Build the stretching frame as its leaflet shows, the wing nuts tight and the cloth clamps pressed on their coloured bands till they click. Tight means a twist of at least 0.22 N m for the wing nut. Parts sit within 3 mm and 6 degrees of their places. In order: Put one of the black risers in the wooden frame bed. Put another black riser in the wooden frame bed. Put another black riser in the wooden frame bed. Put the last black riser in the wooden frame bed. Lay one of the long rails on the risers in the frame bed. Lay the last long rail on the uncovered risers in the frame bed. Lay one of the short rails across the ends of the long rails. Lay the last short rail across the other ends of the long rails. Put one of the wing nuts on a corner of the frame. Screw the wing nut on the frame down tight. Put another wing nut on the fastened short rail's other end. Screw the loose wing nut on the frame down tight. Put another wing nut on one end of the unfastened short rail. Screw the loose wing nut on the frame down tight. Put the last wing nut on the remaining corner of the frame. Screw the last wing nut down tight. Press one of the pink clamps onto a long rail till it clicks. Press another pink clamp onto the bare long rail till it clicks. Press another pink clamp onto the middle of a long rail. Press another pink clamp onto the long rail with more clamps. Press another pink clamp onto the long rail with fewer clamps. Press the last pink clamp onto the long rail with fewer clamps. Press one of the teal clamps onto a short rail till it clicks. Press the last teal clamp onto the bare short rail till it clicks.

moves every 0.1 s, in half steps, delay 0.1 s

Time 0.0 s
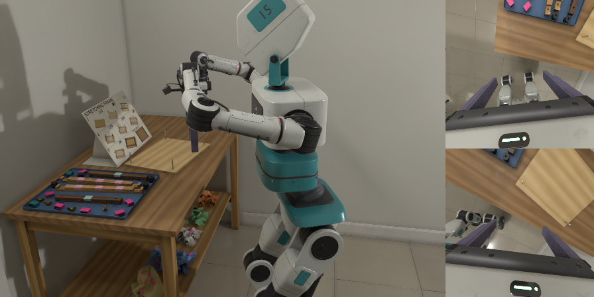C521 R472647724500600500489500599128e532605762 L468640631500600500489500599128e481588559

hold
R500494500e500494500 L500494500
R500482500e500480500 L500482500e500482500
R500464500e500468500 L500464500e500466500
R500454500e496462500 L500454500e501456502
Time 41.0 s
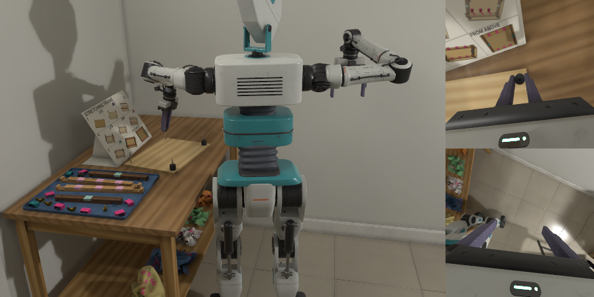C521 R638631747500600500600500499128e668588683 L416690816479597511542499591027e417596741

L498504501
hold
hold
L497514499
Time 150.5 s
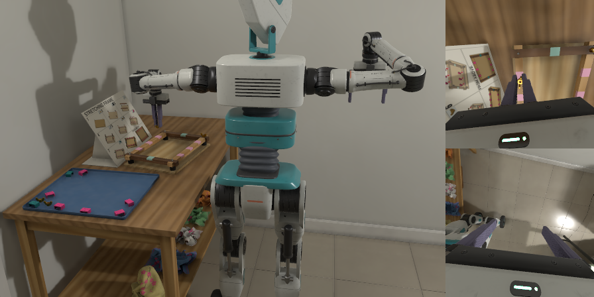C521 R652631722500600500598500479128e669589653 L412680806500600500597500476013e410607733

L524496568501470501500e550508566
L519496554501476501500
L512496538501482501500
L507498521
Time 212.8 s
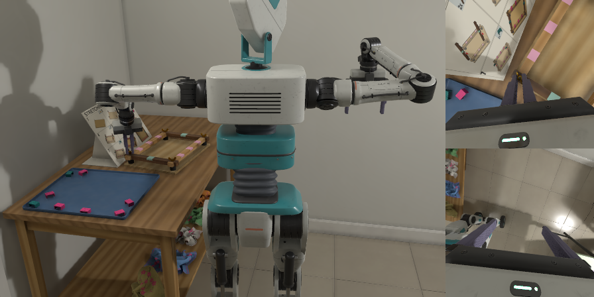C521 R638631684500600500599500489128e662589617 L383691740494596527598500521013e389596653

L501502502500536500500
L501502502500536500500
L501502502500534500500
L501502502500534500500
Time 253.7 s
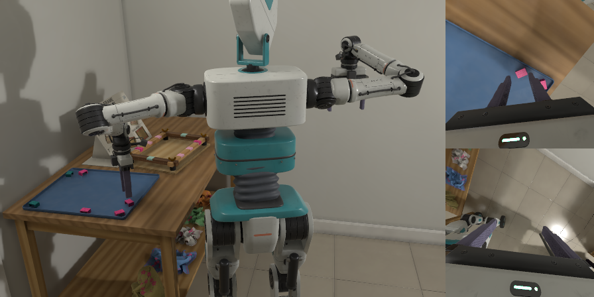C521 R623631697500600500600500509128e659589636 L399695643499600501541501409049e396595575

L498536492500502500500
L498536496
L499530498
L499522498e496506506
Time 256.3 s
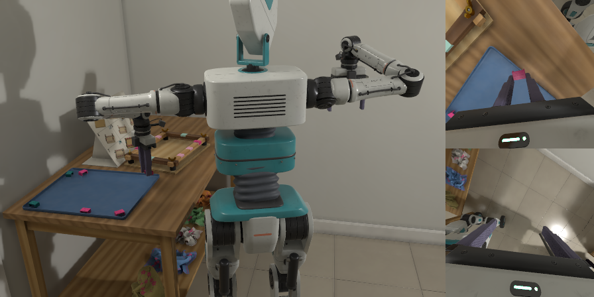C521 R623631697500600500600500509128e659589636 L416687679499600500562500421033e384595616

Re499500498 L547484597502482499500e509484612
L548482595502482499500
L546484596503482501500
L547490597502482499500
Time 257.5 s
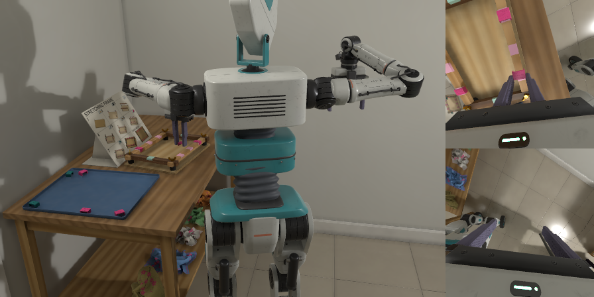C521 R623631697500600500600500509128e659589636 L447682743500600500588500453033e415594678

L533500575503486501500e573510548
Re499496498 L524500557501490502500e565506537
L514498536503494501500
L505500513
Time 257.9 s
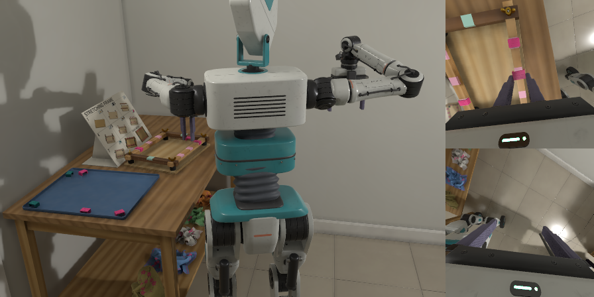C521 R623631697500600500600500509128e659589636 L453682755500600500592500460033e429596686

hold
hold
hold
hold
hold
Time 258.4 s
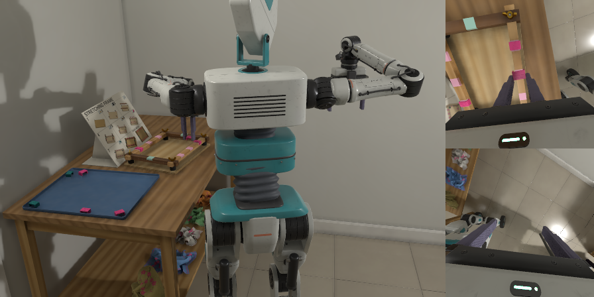C521 R623631697500600500600500509128e659589636 L453682756500600501592501460033e429596686

hold
L496518496498500501500
L493536490
L494544492
L496540496
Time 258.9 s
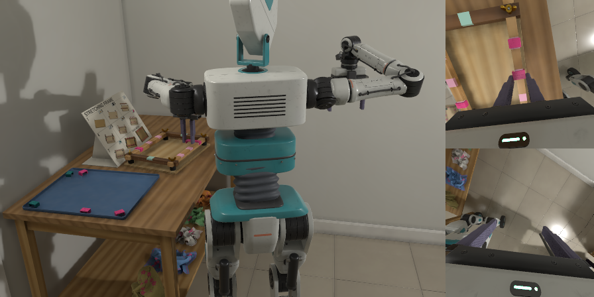C521 R623631697500600500600500509128e659589636 L452688754499600500592501460033e429600686

L498534496
L500528500
L500524500
L500524500
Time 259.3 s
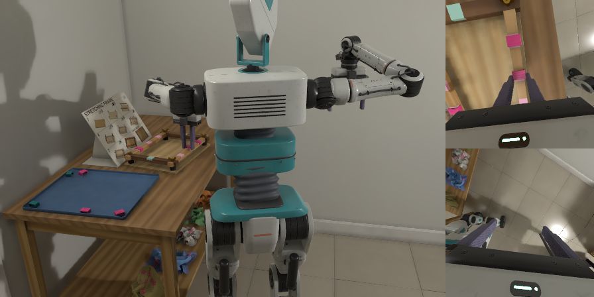C521 R623631697500600500600500509128e659589636 L452694754499600500592501460033e430603686

L500514500
L497514499500500500500
hold
hold
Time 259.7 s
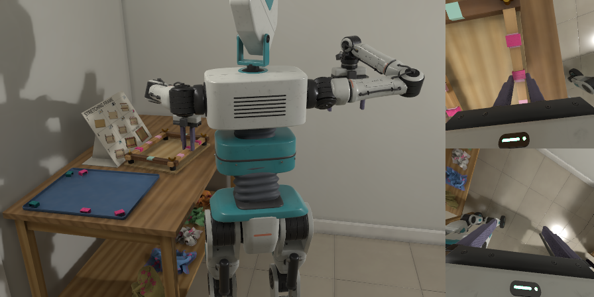C521 R623631697500600500600500509128e659589636 L452695754500600501592501460033e429604686

L499498498
L499480498
L500456500e494468501
Re500500500 L501440502e493462499
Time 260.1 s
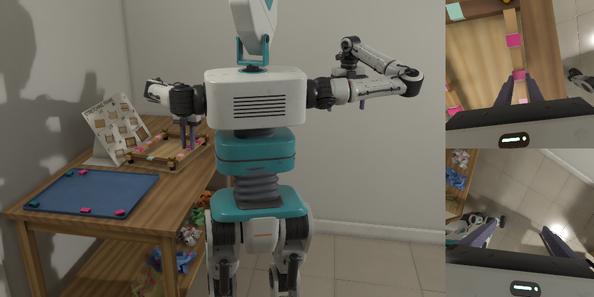C521 R623631697500600500600500509128e659588636 L452691754499600501592501460033e428600686

L504448504500502500500
L506466504500506500500
L504480504
hold
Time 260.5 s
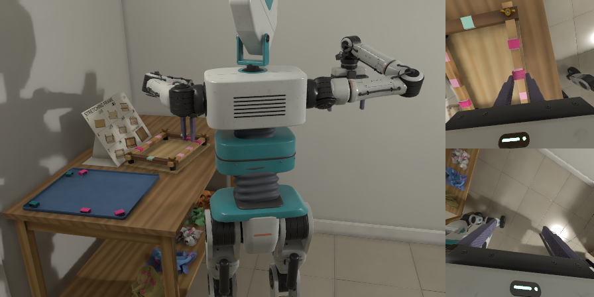C521 R623631697500600500600500509128e659589636 L453682755499600501591501458033e428596686

hold
hold
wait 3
L496518496500502500500
L491534491500504500500
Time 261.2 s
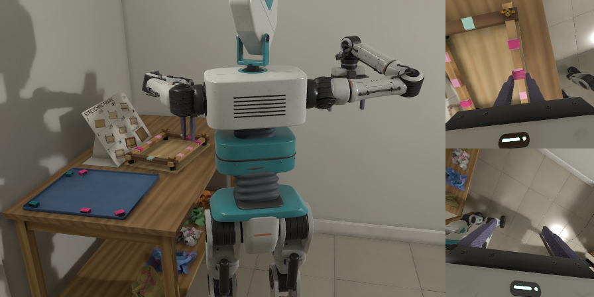C521 R623631697500600500600500509128e659589636 L453683754499600501590501457033e427597686

L491542491
L495538494500502500500
L498534496
L500528500
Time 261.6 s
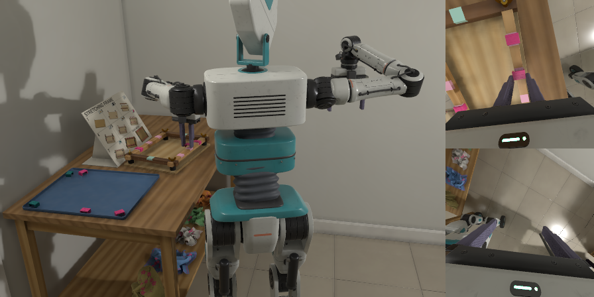C521 R623631697500600500600500509128e659589636 L451692753499600501590501456033e427601685

L500524500
L500522500
L500514500
hold
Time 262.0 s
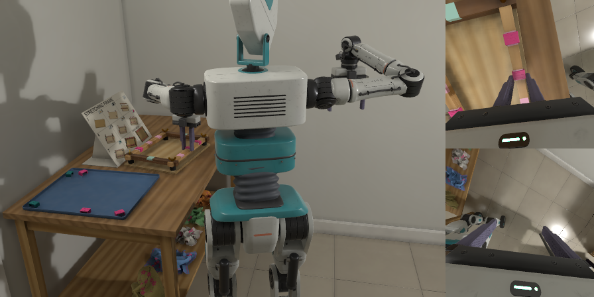C521 R623631697500600500600500509128e659589636 L451694753500600501590501456033e428603685

hold
L498514501500500500514
L498514501500500500513
hold
hold
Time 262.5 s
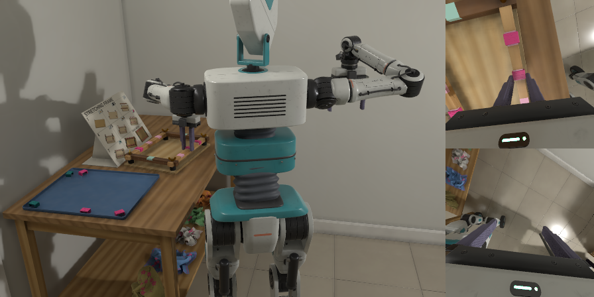C521 R623631697500600500600500509128e659589636 L451695753500600501590501456037e428604685

hold
hold
L502486499
L500466500
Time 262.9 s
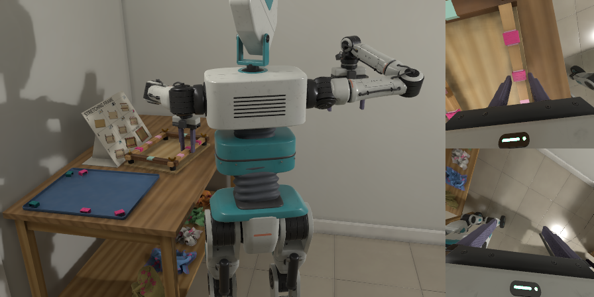C521 R623631697500600500600500509128e659589636 L451696753500600501590501456046e428604685

L495448489500498500500e476462492
L486442467500492500500
L475454441498486501500
L463478418497482499500
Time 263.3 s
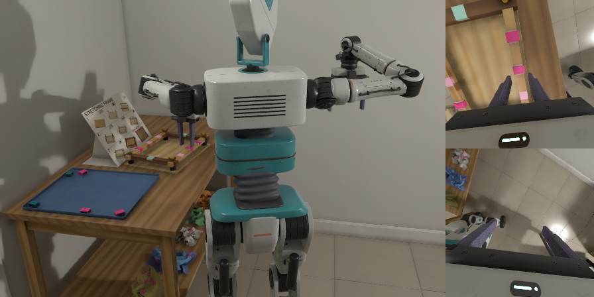C521 R623631697500600500600500509128e659589636 L449685748499600501591501459046e418595680

L456496404499478498500
L455502397499476498500e421482423
L454502395497476499500e432482422
Re500500500 L454502395497476499500
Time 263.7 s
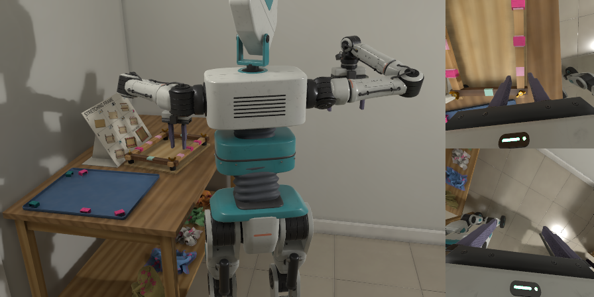C521 R623631697500600500600500509128e659589636 L440684727499600502597501475046e401591664

L455502397497476499500
L455504397498476501500
L455510397498476501500
L456512399499478498500
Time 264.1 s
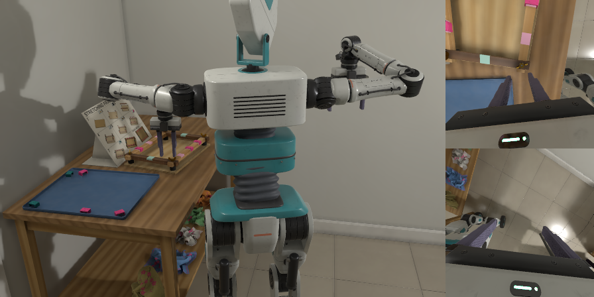C521 R623631697500600500600500509128e659589636 L430685705499600501600501493046e389592643

L456514399497478499500
L455514397497476499500
L456514399498476501500
L456514399498476501500
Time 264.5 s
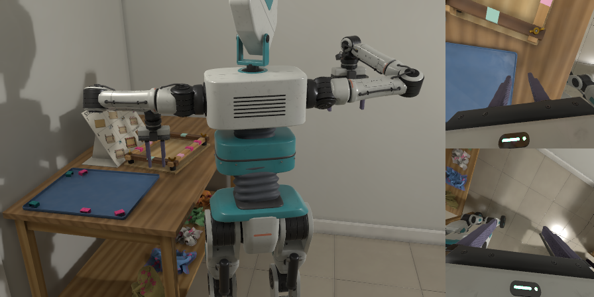C521 R623631697500600500600500509128e659589636 L420687683500600501599500511046e384595618

L456514399498478501500
L454514400500478500500e523510372
L454514400500476500500e535510373
L456514399499476498500e546506378
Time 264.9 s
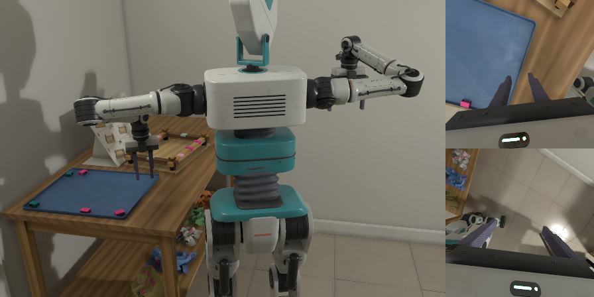C521 R623631697500600500600500509128e659589636 L411690661500600502596500528046e389597590

L456514399497478499500e553500388
L456514399498478501500
L455514402498478501500
L459512409498478501500e559484426
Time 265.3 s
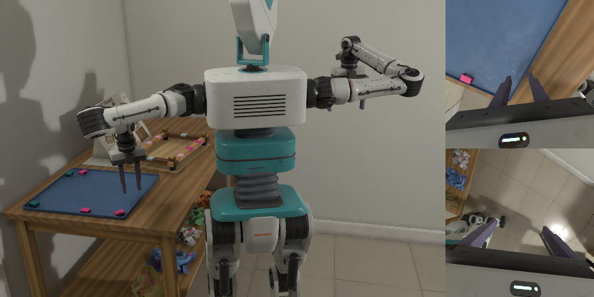C521 R623631697500600500600500509128e659588636 L401693639500600501590500544046e402596567

L467516425498482501500e547490447
L477524449498488501500e525490474
L487522473500494500500e504486496
L495512489
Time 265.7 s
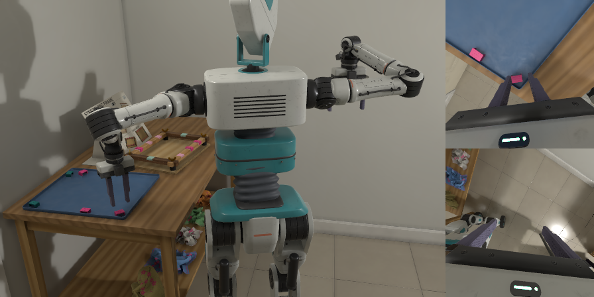C521 R623631697500600500600500509128e659589636 L395697625500600501584500554046e409593560

hold
hold
hold
hold
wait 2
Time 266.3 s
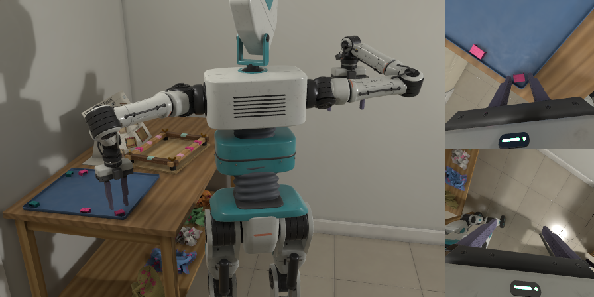C521 R623631697500600500600500509128e659589636 L394698624500600501584500554046e408593560

L497514504500500500496
L496528504
L496532502
L500526500500500500506
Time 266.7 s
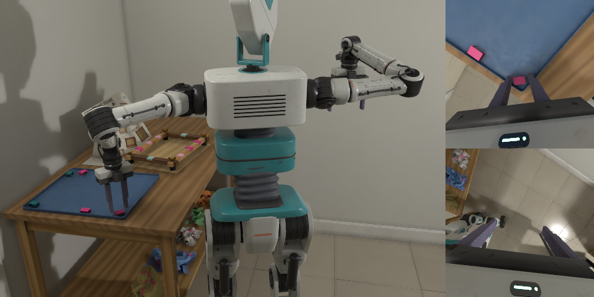C521 R623631697500600500600500509128e659589636 L394703625500600501584500554045e406594563

L500514500
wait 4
L500500500500500500460
L500500500500500500460
L500500500500500500460
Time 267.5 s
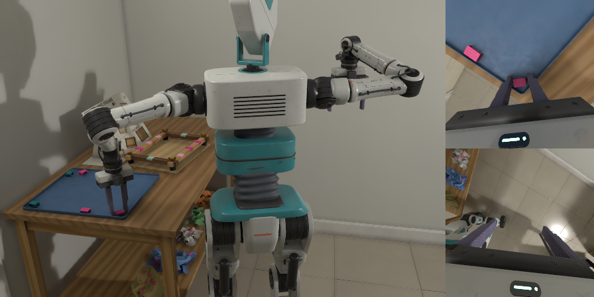C521 R623631697500600500600500509128e659589636 L394705625500600501584500554042e405595563

L500500500500500500466
hold
hold
L500488500
L500468500e512494487
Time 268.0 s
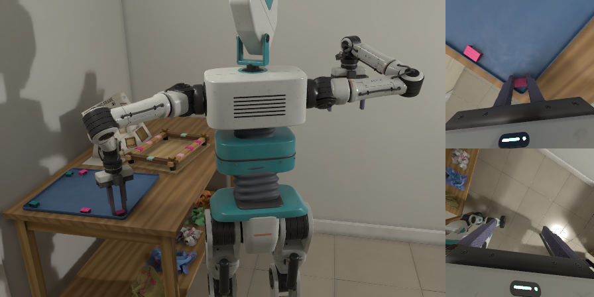C521 R623631697500600500600500509128e659589636 L394704625500600501584500554033e406594563

L505452511500502500500e511494486
L515444530500506500500
L525452555498514501500
L535472579498520501500
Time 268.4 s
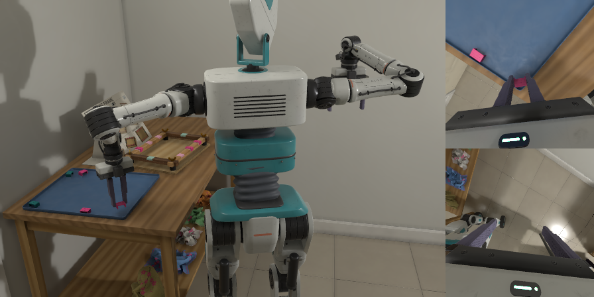C521 R623631697500600500600500509128e659589636 L396694629499600501586500551033e405593564

L541484596500524500500e439518580
L545488598502524499500e442520590
L545488598502524499500e446516601
L544488596500524500500
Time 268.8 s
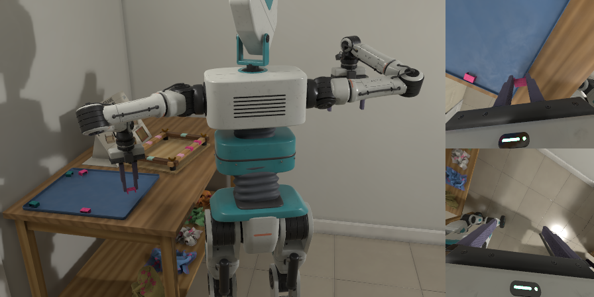C521 R623631697500600500600500509128e659588636 L405690649499600500593501535033e392596583

L545488598500524500500
L545488598502524499500
L545486598502524499500
L544486596502524499500
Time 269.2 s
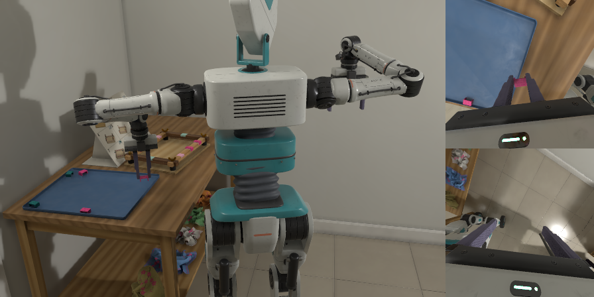C521 R623631697500600500600500509128e659589636 L415688671499600500598501518033e385596609

L544488596502524499500
L544488596500524500500
Re498500501 L545486598500524500500e519486614
L545486598502524499500
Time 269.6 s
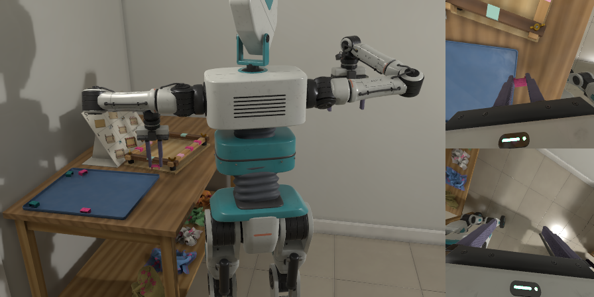C521 R623631697500600500600500509128e659589636 L424685692499600500600501499033e387594635

L542488597502524499500
L544492596502524499500
L544494596503524501500
L544496596503524501500e553498588
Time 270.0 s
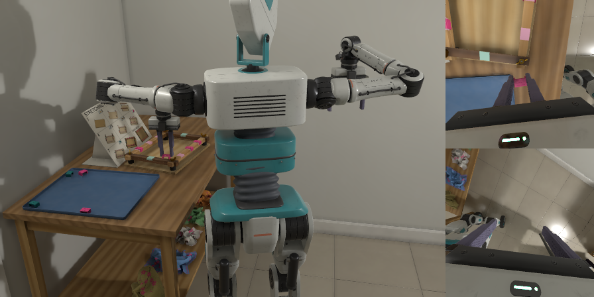C521 R623631697500600500600500509128e659589636 L434682713500600500598500481033e395593656

L543498595501522502500e559498582
L540498589503522501500e559502573
L533500575502518499500
L523498555502514499500
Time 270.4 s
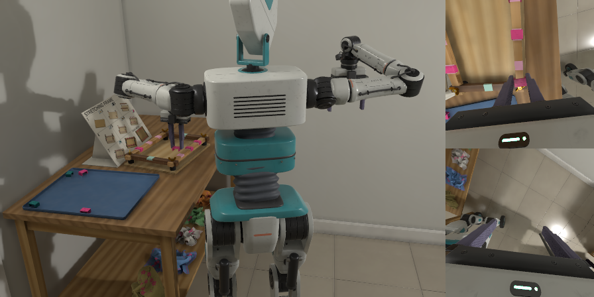C521 R623631697500600500600500509128e659588636 L443682733500600500594500465033e408593672

L514500533
L505500515503504501500
hold
L499500498500500500500
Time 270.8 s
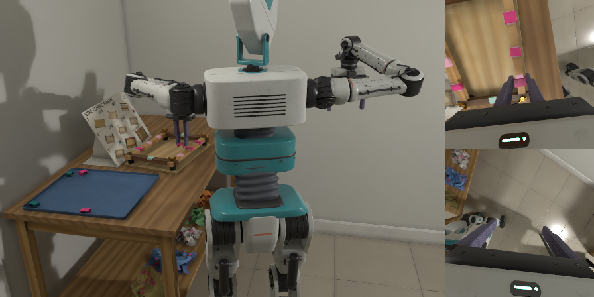C521 R623631697500600500600500509128e659588636 L446682739499600501591501459033e412594675

hold
L500500500
hold
hold
L496518496
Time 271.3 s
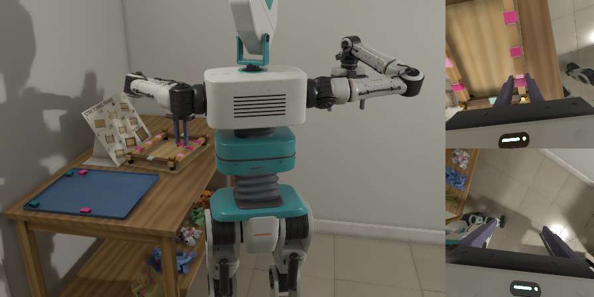C521 R623631697500600500600500509128e659588636 L446682739500600501592501460033e412594675

L491534491
L491542491
L495538494
L498534496
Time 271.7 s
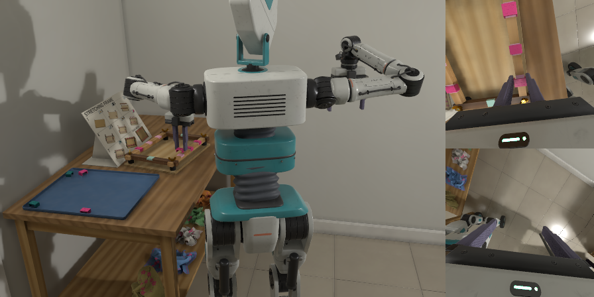C521 R623631697500600500600500509128e659588636 L445690738500600500592501460033e411598675

L500528500
L501524502
L498520501
L498514501
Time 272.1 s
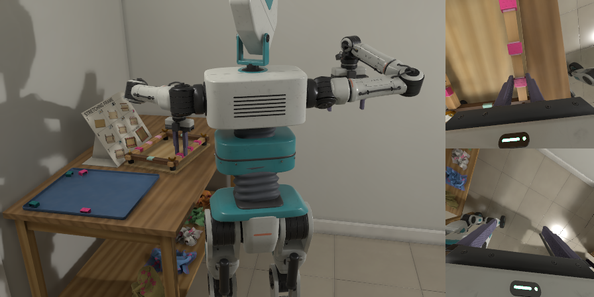C521 R623631697500600500600500509128e659588636 L445694737500600500592501460033e412600675

hold
L499514503
hold
L499514503500500500517
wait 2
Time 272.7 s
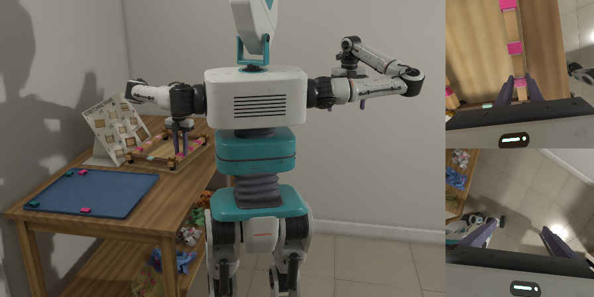C521 R623631697500600500600500509128e659588636 L444695737500600500592500460048e412601675

hold
L500494500
L502476499e498480501
Re501504502 L499458498
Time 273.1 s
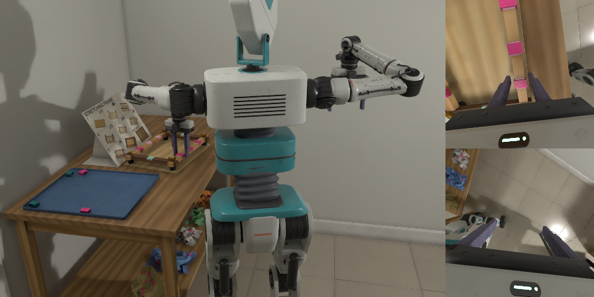C521 R623631697500600500600500509128e659588636 L445694738500600500592500460050e412600675

L487446482
L471446461500498500500
L454464440500496500500
L441490422e437486429
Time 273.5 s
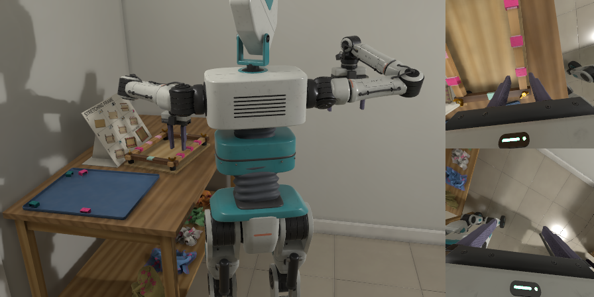C521 R623631697500600500600500509128e659589636 L439684730499600501592501461050e403594667

L433502415498496501500e443488417
L434502412
L434506412497496499500
L435508414499496498500
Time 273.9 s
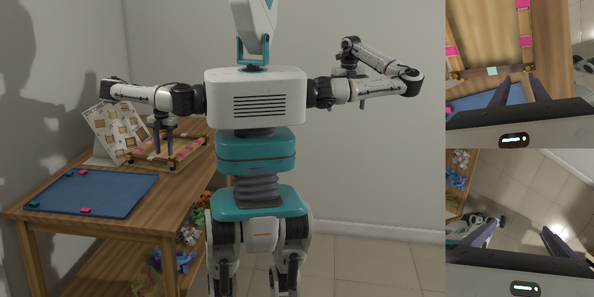C521 R623631697500600500600500509128e659589636 L424684711499600501593501464050e391593648

L435510414500496500500
L434512413498496501500
L435512414498496501500
L435512414498496501500
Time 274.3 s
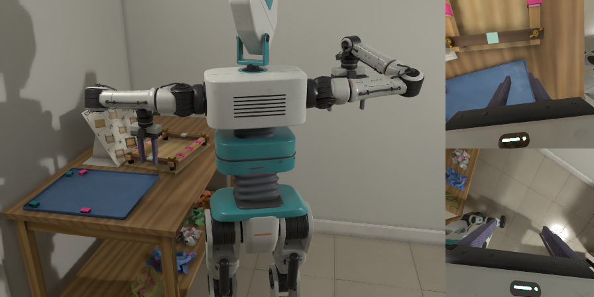C521 R623631697500600500600500509128e659589636 L410687692500600501594501467050e385595625

L435512414498496501500
L435510414498496501500
L435510414498496501500e512506404
L435512414500496500500e518508406
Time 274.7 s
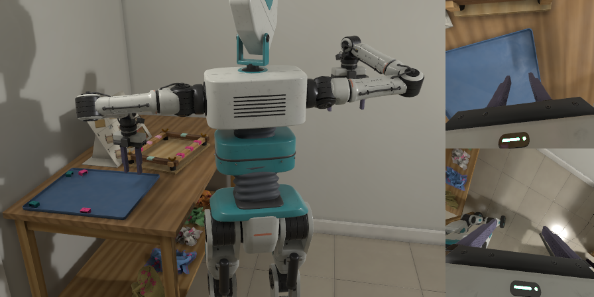C521 R623631697500600500600500509128e659589636 L395689673499600501595501469050e386596603

L435512414500496500500e523508412
L434512413498496501500
L433510415498496501500
L433510415500496500500
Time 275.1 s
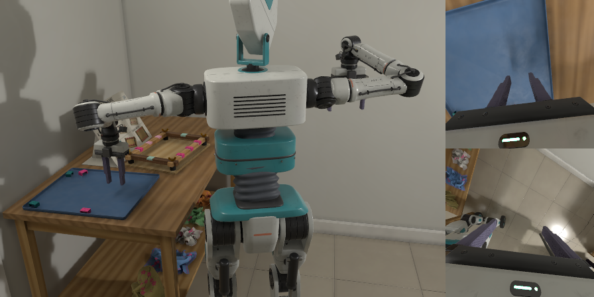C521 R623631697500600500600500509128e659588636 L381691655500600501596501472050e391596585

L435512414500496500500e529502443
L435512416498496501500e526504453
L438510421498496501500e522502464
L443510428500496500500e521500467
